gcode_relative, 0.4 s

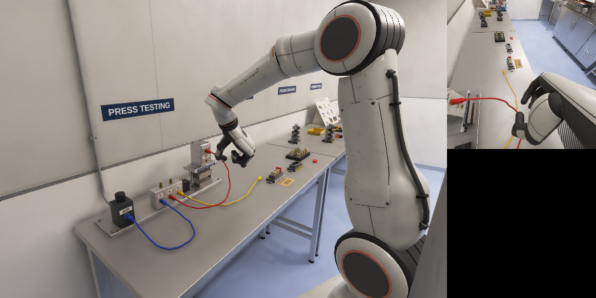R 662 -34 196, 45 18 -88, -17 -95 -28, 11, tips 25 44 155, 25 90 157, 9 62 105, -14 57 94, -31 56 84. Base. Camera -102 382 529, 85 -44 -30, -46 -89 -1

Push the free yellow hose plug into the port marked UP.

G91 G1 X-7.3 Y-62.5 Z-5.2 A-3.3 B1.8 C-15.4 S11.0
